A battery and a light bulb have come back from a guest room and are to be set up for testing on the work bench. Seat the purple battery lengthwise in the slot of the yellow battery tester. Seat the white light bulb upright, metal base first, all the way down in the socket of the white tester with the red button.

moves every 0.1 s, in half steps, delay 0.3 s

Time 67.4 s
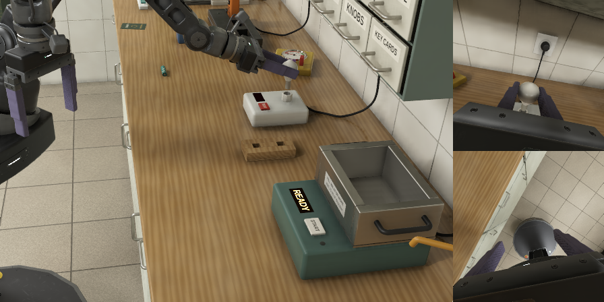C532 R418646500500600500445500416110e334572487 L547665607592537511512500401041e420583594

L498518499499500502500
L498514499
L496514499
L496518499
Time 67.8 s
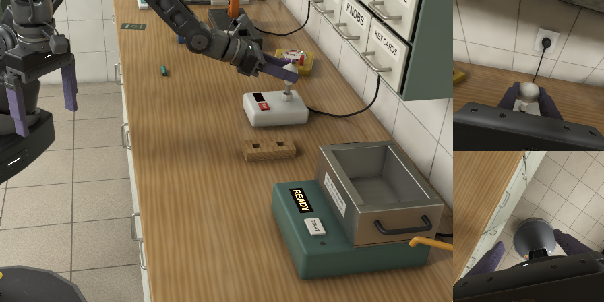C532 R418646500500600500445500416110e334572487 L547668607591539511512500401041e422584594

L498518499
L498514499
L496506499
hold
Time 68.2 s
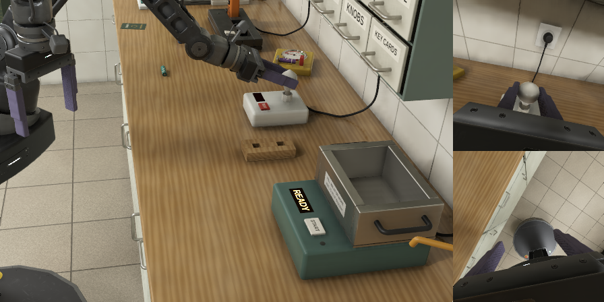C532 R418646500500600500445500416110e334572487 L547672607591539511512500401041e424586593

hold
L496504499499500502525
hold
hold
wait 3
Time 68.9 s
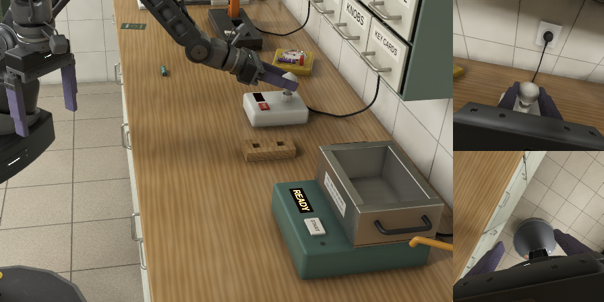C532 R418646500500600500445500416110e334572487 L547673607592538511512500401041e425587593

hold
hold
L492494500
L478488497
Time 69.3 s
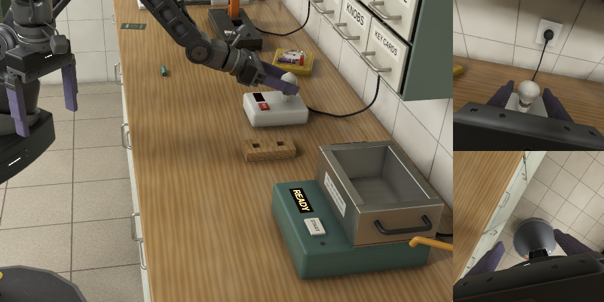C532 R418646500500600500445500416110e334572487 L547674607591539511512500401066e425587593

L461480497500500500540
L442472493500500500540
L428468490500500500540
L421464491500500500540
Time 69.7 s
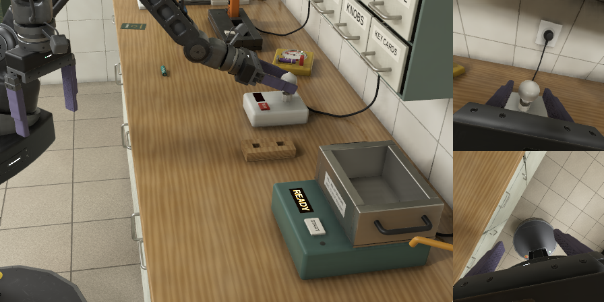C532 R418646500500600500445500416110e334572487 L545673607591539511512500401066e424586593

L421464491500500500539
L426466490
L436472491
L452480494
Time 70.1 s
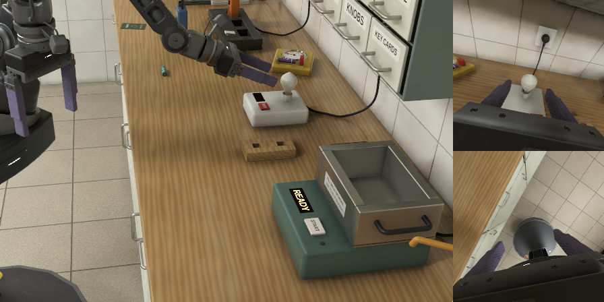C532 R418646500500600500445500416110e334572487 L530667605591539511512500401080e410578600

L470486495
L486492498
hold
hold
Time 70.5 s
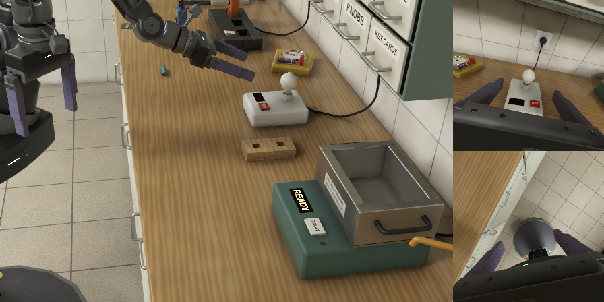C532 R418646500500600500445500416110e334572487 L516661603591539511512500401110e395576612

hold
hold
hold
hold
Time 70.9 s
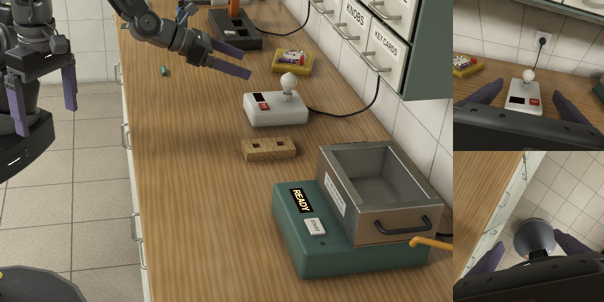C532 R418646500500600500445500416110e334572487 L515660603591539511512500401110e393576614

hold
hold
hold
hold
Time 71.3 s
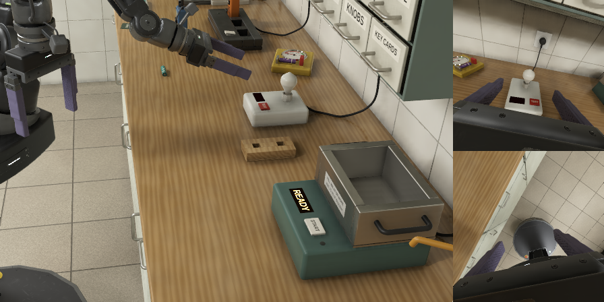C532 R418646500500600500445500416110e334572487 L515660603591539511512500401110e393576614

hold
hold
hold
hold
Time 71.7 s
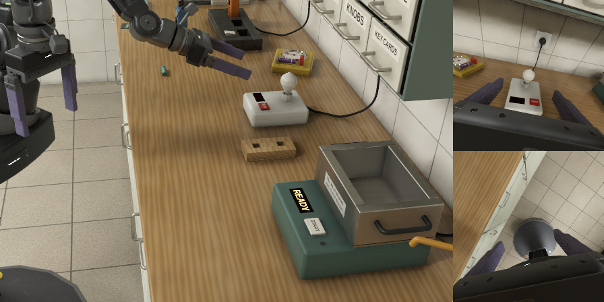C532 R418646500500600500445500416110e334572487 L515660603591539511512500401110e393576614

done
